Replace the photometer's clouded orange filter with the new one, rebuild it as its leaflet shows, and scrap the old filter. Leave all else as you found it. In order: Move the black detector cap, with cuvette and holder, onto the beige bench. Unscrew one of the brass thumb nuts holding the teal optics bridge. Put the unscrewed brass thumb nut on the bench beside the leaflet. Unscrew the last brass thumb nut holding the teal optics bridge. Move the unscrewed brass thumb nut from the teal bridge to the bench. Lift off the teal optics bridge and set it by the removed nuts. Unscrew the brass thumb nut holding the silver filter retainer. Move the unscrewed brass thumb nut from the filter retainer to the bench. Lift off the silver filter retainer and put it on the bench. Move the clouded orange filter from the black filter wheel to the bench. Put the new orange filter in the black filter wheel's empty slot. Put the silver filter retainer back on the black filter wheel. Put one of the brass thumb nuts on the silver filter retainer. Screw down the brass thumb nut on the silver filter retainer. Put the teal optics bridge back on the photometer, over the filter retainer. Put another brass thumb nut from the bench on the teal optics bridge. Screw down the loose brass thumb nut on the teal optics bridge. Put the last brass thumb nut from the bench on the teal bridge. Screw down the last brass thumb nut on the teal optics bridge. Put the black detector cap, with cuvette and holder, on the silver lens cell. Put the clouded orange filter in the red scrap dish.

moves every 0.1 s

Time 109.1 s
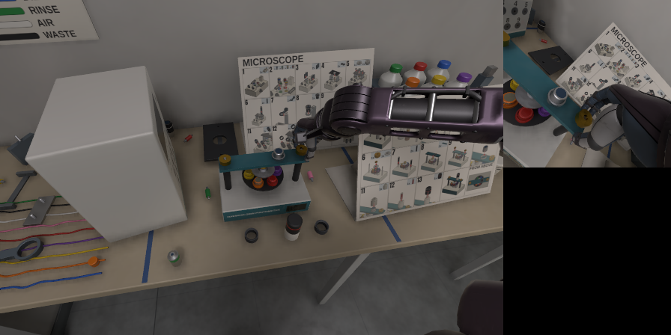C548 R530597357500600500476500597035t512517604i520566606m505564605r492534555l482533549e592538301 E488548

R496500506m500497500
Rm500499500
hold
hold
R500499500t500505500i500495500m500495500
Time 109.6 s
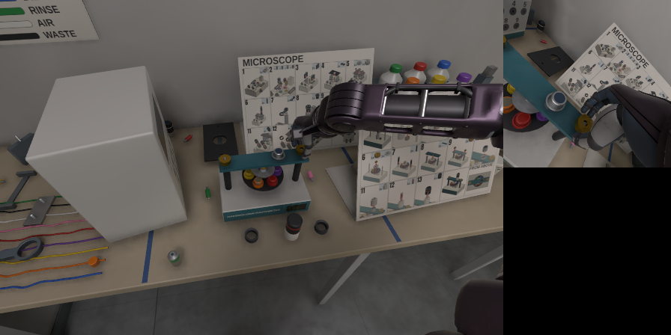C548 R529597359500600500476500597032t513517604i520562605m505562605r492534555l482533549e591538302 E488548

hold
Rt500505500i500495500m500495500
Rt500499500i500495500m500495500
Rt500499500i500495500m501500500
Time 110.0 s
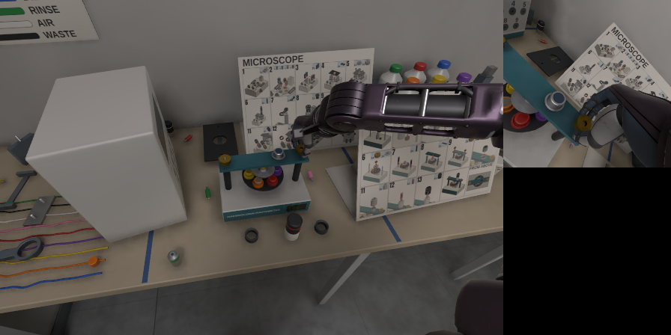C548 R529597359500600500476500597024t513520605i520556605m505557606r492534555l482533549e591538302 E488548

Rt500505499i500499499m500499499
Rt501512498i499498499m500497499r500500499l501500499
Rt501516496i499496498m500494498r500500497l501500498
Rt501513497
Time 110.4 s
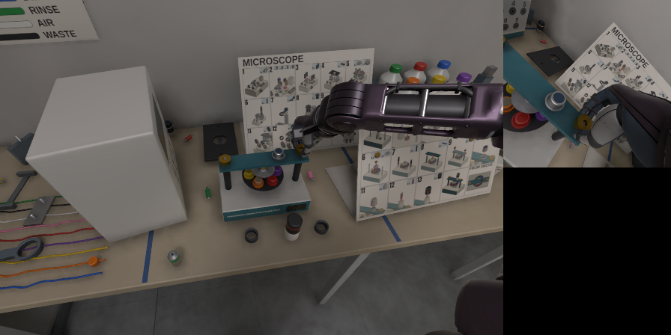C548 R529597359500600500476500597022t513522604i520555605m505557605r492534554l482533549e591538302 E488548

Rt501513496i499493498m500493497r500500498l500500498
R499500499500496500500m499492497r500500498l500500498
R499500499501489500500r500500498
R500500499500478500500t501514497r500500498l500500498
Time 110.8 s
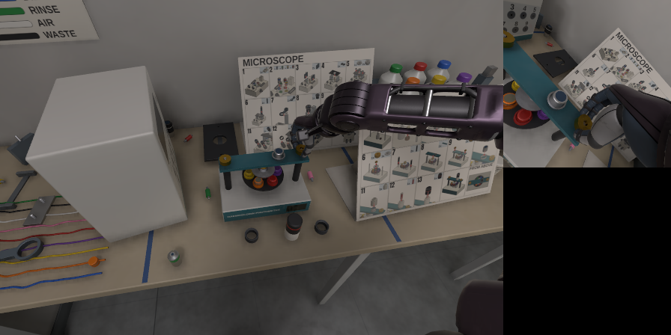C548 R529597359500600500469500595021t513522604i520555605m505556605r492534551l482533546e592539301 E488548

R500500498499466500500r500500498
R500500499500460500500t501515496r500500498l500501498
R499500500501459500500r500501498
R499499500501467501500e498504503
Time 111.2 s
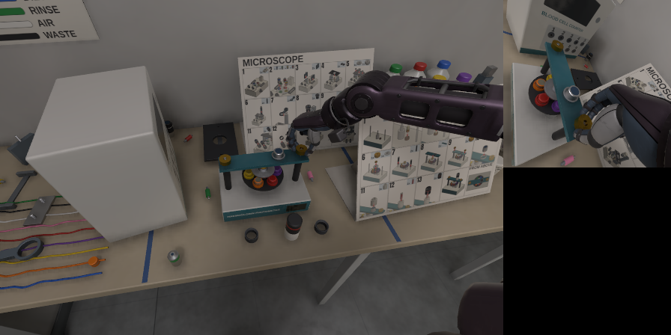C548 R529597359500600500420500560021t513522604i520555605m505556605r492534548l482534544e594541300 E488548

R498499500501482501500
hold
Rr500501499l500501499
hold
R499499499
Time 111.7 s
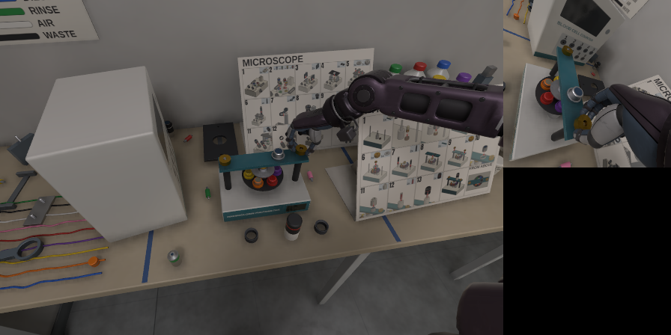C548 R529597359499600500415499552021t513522605i520555605m505556605r492535547l482535543e593541300 E488548

R499498499
R499496499500500499500
R500495499
R499494499
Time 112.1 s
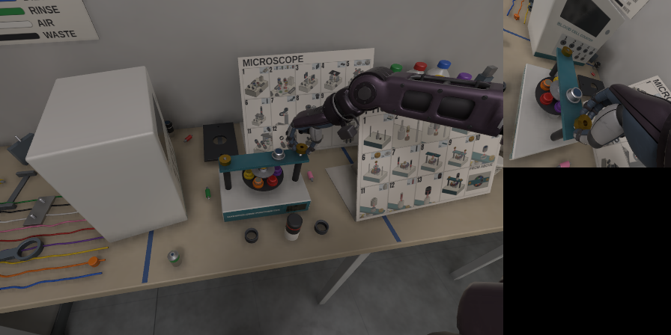C548 R529596359500600500415500552021t513522604i520555605m505556605r492535547l482535543e594541300 E488548

R499494499
R499494499
R499494499
R499494499
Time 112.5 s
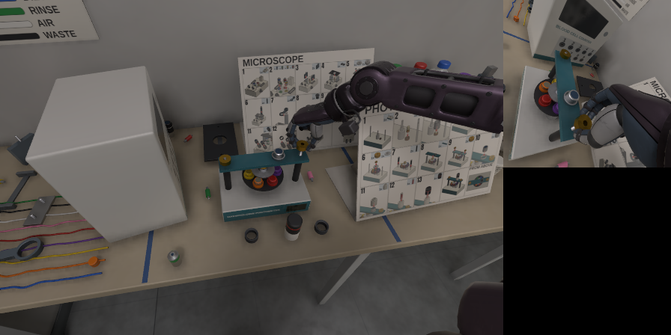C548 R529593359500600500415500552021t513522604i520555605m505556605r492535547l482535543e594540300 E488548

Rt499515496r499501500
hold
hold
R503490498500497500500
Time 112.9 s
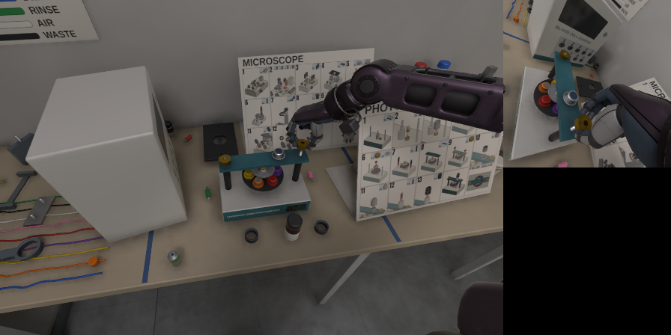C548 R529593359500600500415500552021t511522604i520555605m505556605r491536547l482535543e594540300 E488548

R508481495500494500500
R518482490500490500500
R529489485500486500500
R538499482499481500500t502515496
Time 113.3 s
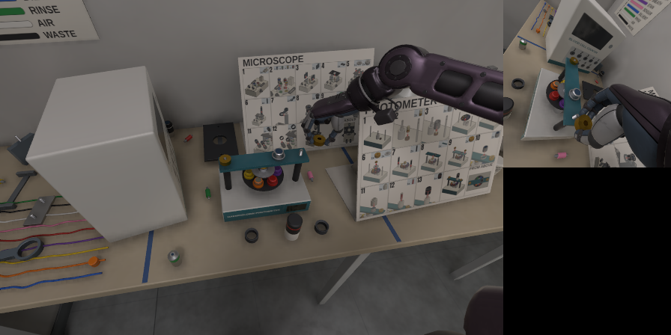C548 R539587354500600500407500536021t511522604i520555605m505556605r491536547l482535543e598541295 E488548

R544507480499476500500
R545513479500473500500
R544517478500473499500
R543520479499475499500
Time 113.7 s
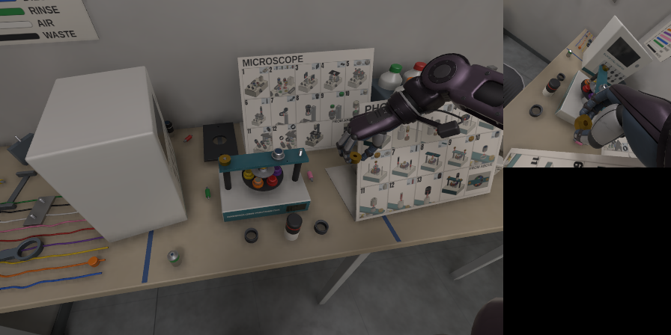C548 R558593345500600500400500499021t512522604i520555605m505556605r491536547l482535543e603546287 E488548

R542522480499478499500
R542525480499483499500
R540528480500488499500
R539529481500494500500
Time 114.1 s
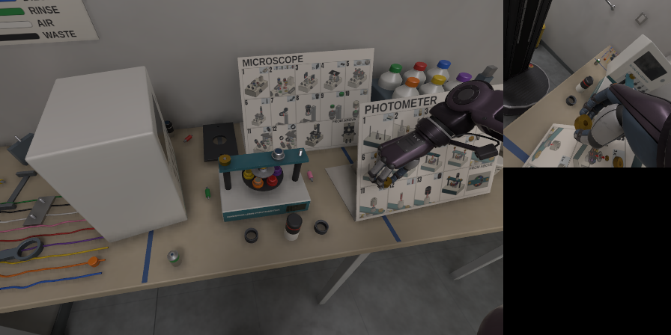C548 R576604337500600500403500477021t512522604i520555605m505556605r491536547l482535543e606549282 E488548

R537531482
R535534483
R532536485
R527538487
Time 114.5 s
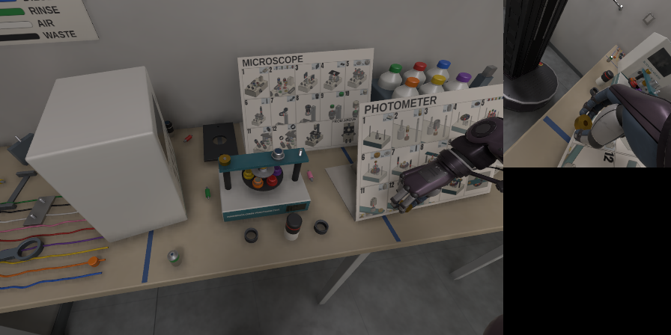C548 R591619331499600500403499476021t512522604i520555605m505556605r491536547l482535543e608552278 E488548

R521537489
R514533493
R507527496500500499500
R502521498
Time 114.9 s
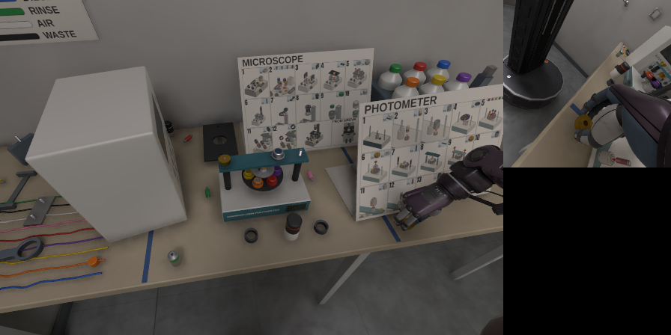C548 R597633328500600499403499476021t512522604i520555605m505556605r491536547l482535543e607555281 E488548

R499514499
R499507499
Rt503515495
hold
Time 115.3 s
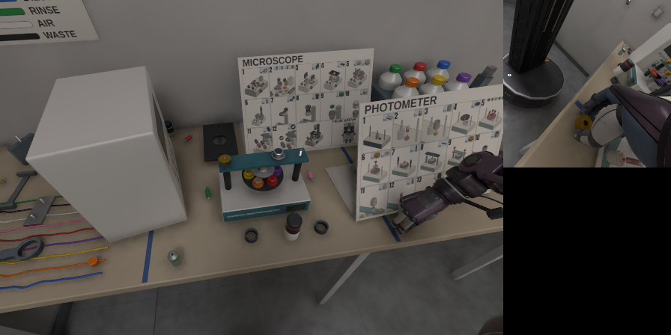C548 R597636328500600500403500476021t512522604i520555605m505556605r491536547l482535543e606556283 E488548

hold
hold
Rt501511497i499495499m500494498
Rt500504500i500498500m500498500
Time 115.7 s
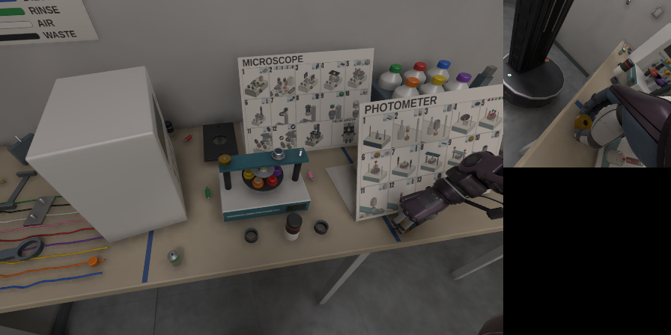C548 R597636328500600500403500476021t513522604i520555605m505556605r491536547l482535543e606556283 E488548

Rt500499500i500501500m500501500
Rt500497500i500503500m500503500
Rt500495500i500505500m500505500
Rt500493500i500507500m500507500r500498502l500499503
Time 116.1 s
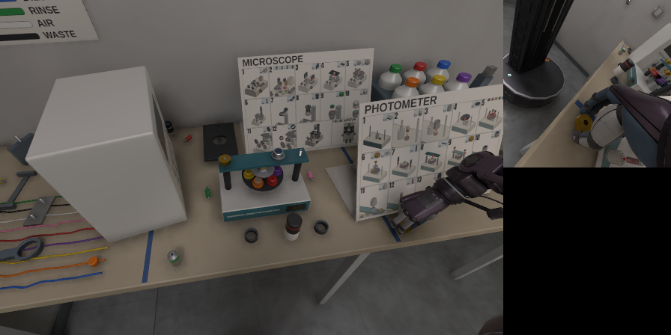C548 R597636328500600500403500476030t513518604i520560605m505561605r491536547l482535543e606556283 E488548

Rt500496500m500505500r500499503
Rt500498500r500499506l501498505
Rr500499504l500500503
Rr500500503l500500501
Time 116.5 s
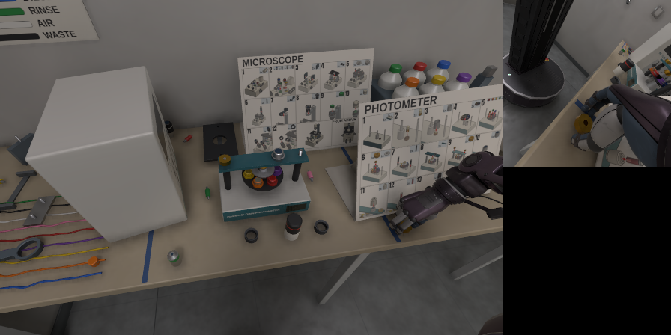C548 R597636328500600500403500476037t513515604i520564605m505565605r491534553l482533548e606556283 E488548

R499497500r500500502l500500501
R498487500500501500500
R494476501500503500500
R483471502500507500500r500500501l500500501
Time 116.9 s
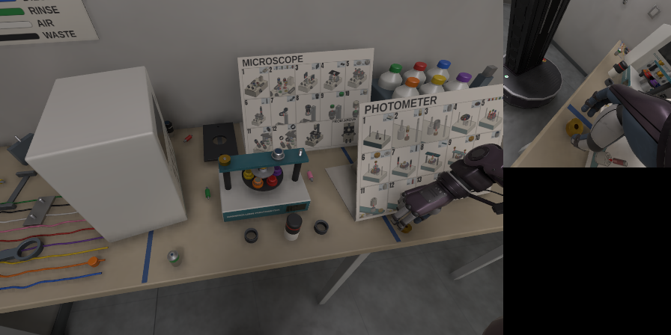C548 R595629328500600500402500480037t513514604i520564605m505565605r491534555l482533549e607555280 E488548

R472471505500512500500
R462471507500518500500l501500501
R456472509500522500500
R453473509500525500500
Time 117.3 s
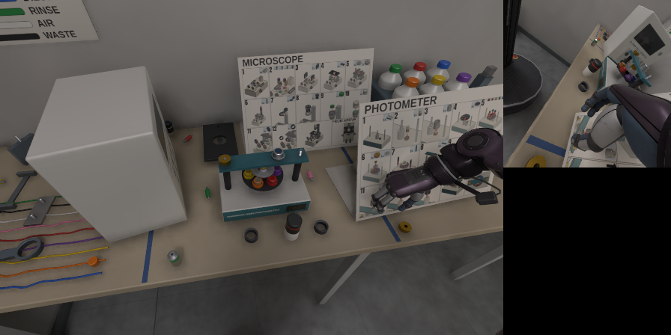C548 R581619331501600500400501503037t513514604i520564605m505565605r491534555l482533550e611553272 E488548

R452475509500528501500
R451477510500530501500l500499500
R451478510500531501500
R451479510500532500500
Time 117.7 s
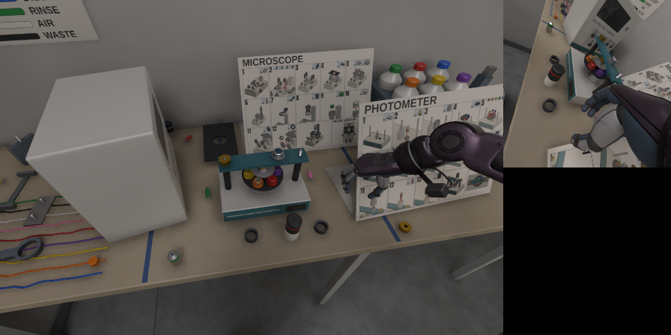C548 R558607336501600499413501550037t513514604i520564605m505565605r491534555l482533550e611552270 E488548

R452480510500532500500
R451481510500532501500
R450481509501532501500
R450482510501532501500
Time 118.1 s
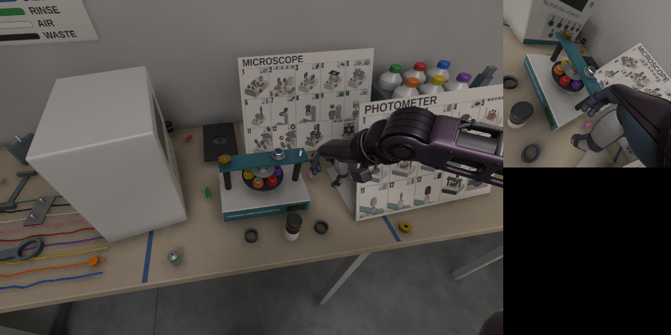C548 R538599340501600499445501584037t513514604i520564605m505565605r491534555l482532550e607549281 E488548

R449482511501533501500e468481552
R449482511501532501500e455477556
R448483510500530501500e447472553
R447484510500528501500e435465548
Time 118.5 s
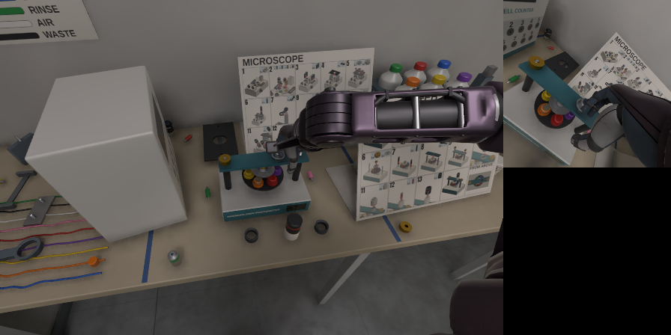C548 R516592345499600499488501599037t513514604i520564605m505565605r491534555l482532550e588539305 E488548

R448486510500525500500e430458537
R449487510500522500500e427457525
R450489509500518500500e428461514
R455493508501512500500e437470506
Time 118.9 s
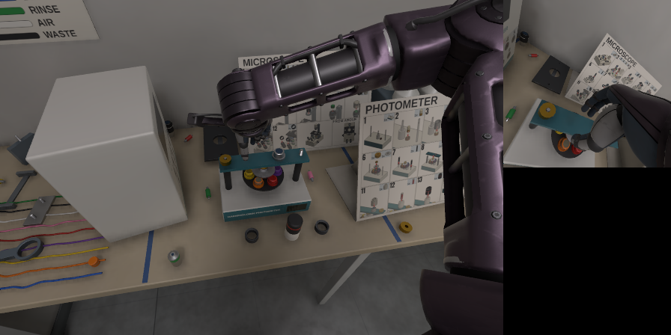C548 R495587350500600499518501598037t513514604i520564605m505565605r491534555l482532550e558522317 E488548

R461497507501506500500e449478500
R473502504e463486498
R483507502e478496500
R492506500e490501501
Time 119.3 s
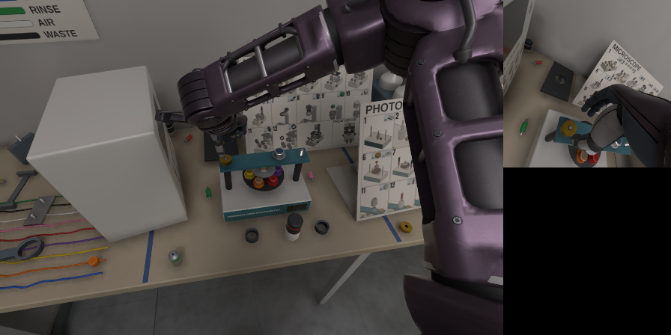C548 R485589352500600500522500598037t513514604i520564605m505565605r491534555l482532550e541516317 E488548

R497503500
R499500499
hold
hold
hold
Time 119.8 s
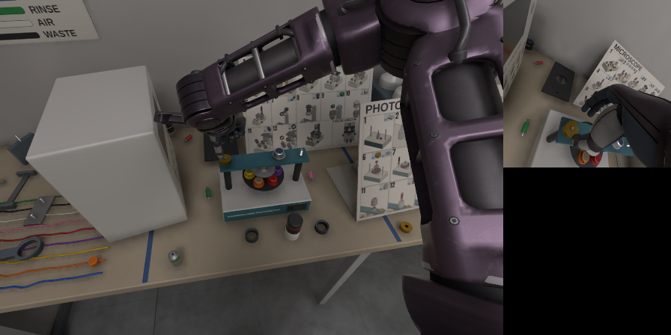C548 R484589352499600500521500598037t513514604i520564605m505565605r491534555l482532550e540516317 E488548

R499511499t500502500i500499500m500499500
R499521499500500499500t500507499i500497500m500496499r500500499
R499522499t500503500i500498500m500498500r500499500
R499517499t500499500i500501500
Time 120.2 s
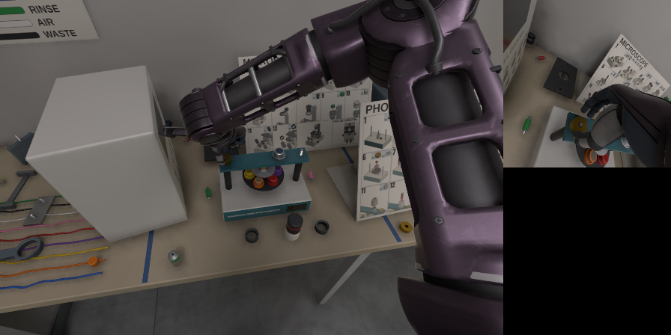C548 R484597352500600500521500598031t513519604i520562605m505562605r491534555l482532550e539520319 E488548

R499509498i500501500r500500501
R499502499
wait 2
Rt500505500i500495500m500495500
hold
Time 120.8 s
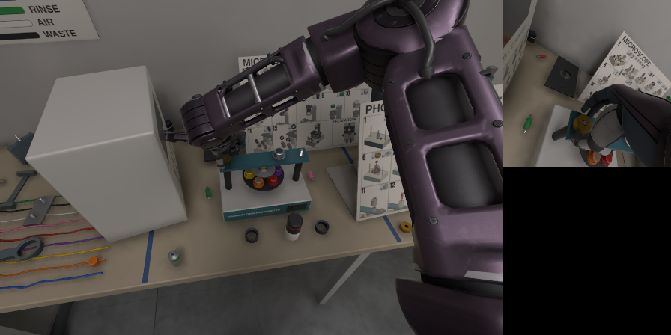C548 R484598352500600500521500598034t513516604i520563605m505562605r491534556l482532550e538522320 E488548

R499500499i500495500m500495500
Rt500499500i500495500m501495500
Ri500495500m501495500
Ri500495500m500499500
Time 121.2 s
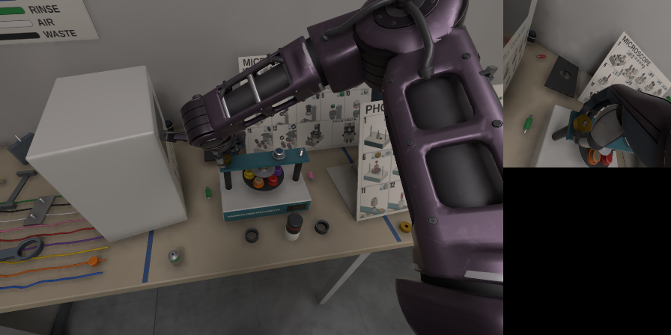C548 R484598352500600500521500598024t512518604i520555605m506556606r491534556l482532550e538522320 E488548

Rt500505500i499498500m500498499r500500499
Rt501514497i499495498m499494497r500500498l500501499
Rt502517496i499493497m500492497r500500497l501500498
Ri499492497l501500498
Rt502516496i499491498m500490497r500500498l501500498
Rr500500498l501500498
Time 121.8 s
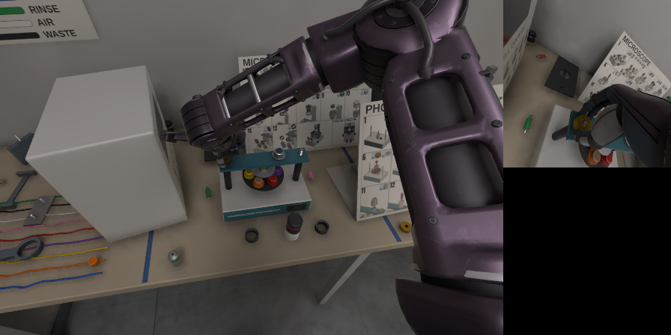C548 R484598352500600500521500598021t512521604i520554605m506554605r492534552l483533547e538522320 E488548

R499499499500499500500r500500498l500500498
R499499498500492500500
R498499498500483500500i498492497r500500498l500500498e512498499
R498499498500471500500
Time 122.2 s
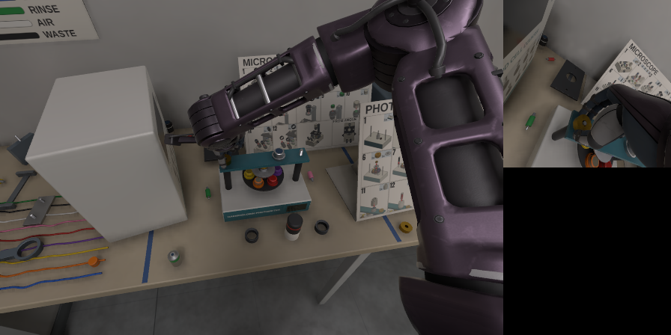C548 R484598352500600500504500600021t513521604i520553605m505554606r492533550l482533545e541522319 E488548

R498499498500461500500t501518495i498491497r500500498l500501498e536509500
R499499498500456500500r500501498
R499499498500456500500
R499500498500457500500t501520494i499490497m499489496l500501499e528512497
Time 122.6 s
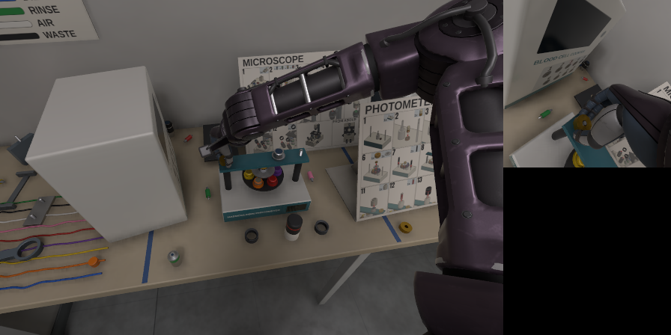C548 R484598352501600500450501587020t513521604i520554605m505554606r492534548l482534543e555525318 E488548

R499500498500459501500t501523492i498488496m499488494r500501499
R499499499500474501500
R499499499500490500500r500501499l500501500
Rm500489495
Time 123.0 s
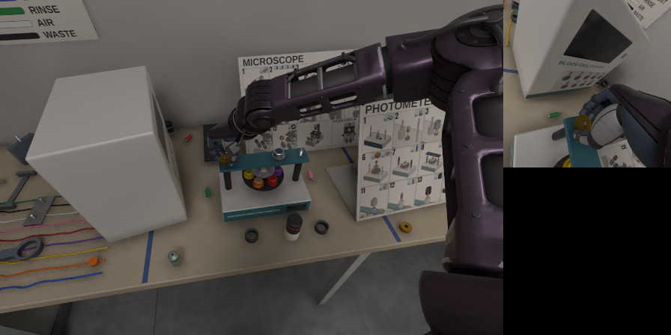C548 R484598352500600500420500560020t513521604i520553605m504553605r492535547l482535543e560527318 E488548

hold
Rt500519494i499491497m500491496r500501500
Rt500507499i500496499m500496499
Rt500499500i500501500m500501500r500499500
Rt500497500i500503500m500503500r500499500
Rt500496500i499505500m500505500
Rt500495500i500507500m500507500r500500501l500499503
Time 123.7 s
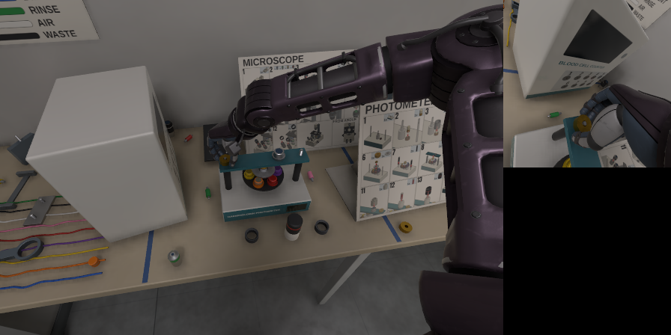C548 R484598352500600500420500560028t513517605i519558605m504558605r492535547l482535543e560527318 E488548

Rt500498500m501505500r500499505
Rl500499503
Rt500501500l501498503
Rr500500502l501498503
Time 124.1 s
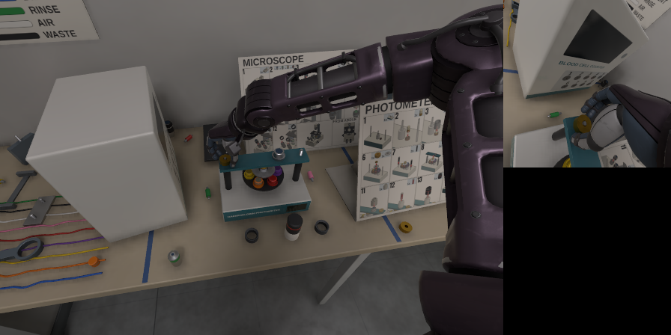C548 R484598352500600500420500560034t513516605i520562605m505562605r492534552l482533547e560527318 E488548

hold
Rr500500502
Rt499501500l500500501
Rr500500502
R499499499500501500500
R499499499500502500500l500500501
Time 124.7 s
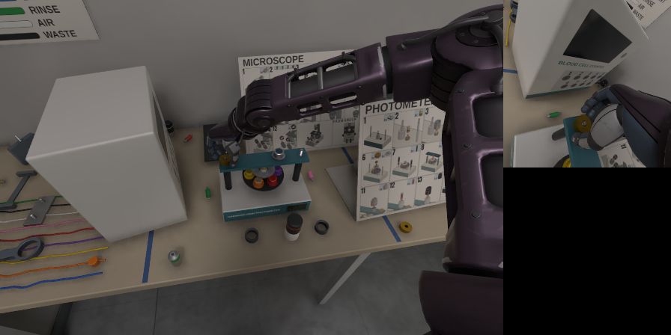C548 R484598352500600500421500561033t512517605i520562605m505562605r492534555l482532549e560527318 E488548

R499500499500505500500
R499500499501507500500
R499500498501506500500
hold
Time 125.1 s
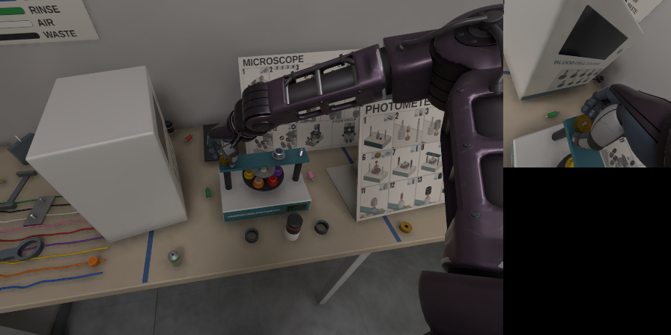C548 R484598352500600500426500567033t512517605i520562605m505562605r492534555l482532550e560527318 E488548

R499499499500500500500
hold
hold
R506499494
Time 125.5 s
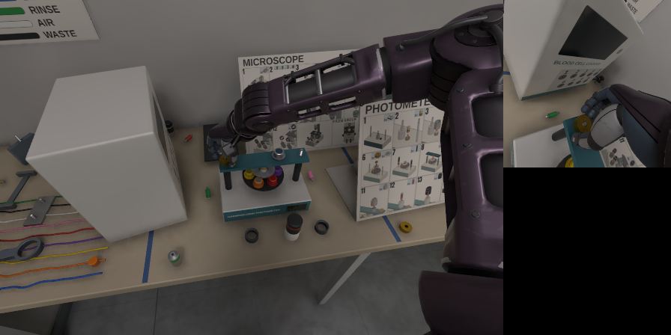C548 R484598352500600500426500567033t512517605i520562605m505562605r492534555l482532550e560527318 E488548

R509498489
R499498485
R486499483i500497500
R481500491m501493499
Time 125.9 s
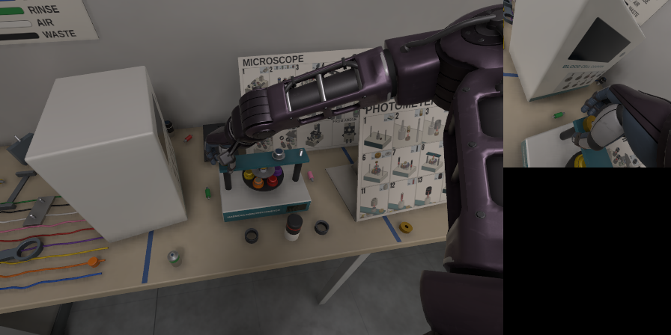C548 R482598346500600500426500567034t512517605i520562606m505564606r492534555l482532550e561527318 E488548

R485500505m500494499
R494500519m500499500e489500503
R503500527e495500501
R512499525
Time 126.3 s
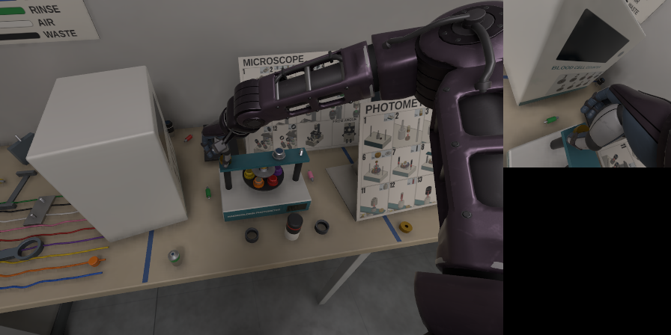C548 R481598355500600499426500567039t521510605i520561606m505561605r492534555l482532550e556527320 E488548

R518499520m500501500e513508499
R519500509t492511499e520510497
R514501495t495510499e518507496
R505500479t499502500e512501496
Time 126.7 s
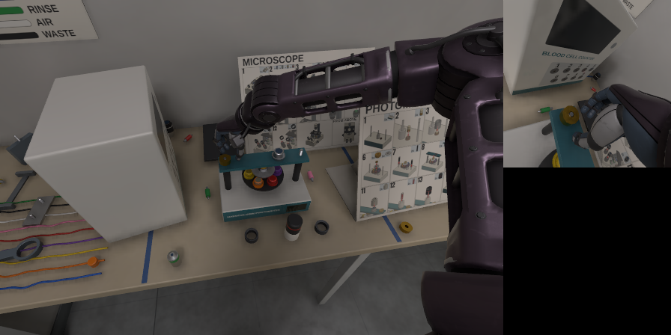C548 R488598356500600500426500567031t512518604i520561606m505562605r492534555l482532550e563530317 E488548

R495499471
R486499472
R481500478i500495499
R481500490m501495499
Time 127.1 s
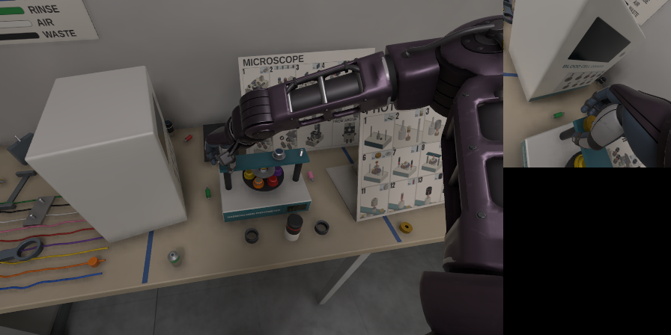C548 R482598346500600500426500567033t512517605i520562605m505564606r492534555l482532550e562529318 E488548

R485500505m500495499
R493500519m500499500
R502499526
R512499525i500501500e504500499
